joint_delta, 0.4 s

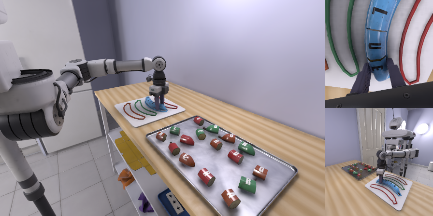R joints -71 96 87 100 84 92 38, 721 185 31, 0 0 -100, 92 39 0, 32. Torso joints 568. Base. Camera 326 -458 379, 49 76 -43, 84 -55 -2

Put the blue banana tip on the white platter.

R500499502499501498492512 B500500500
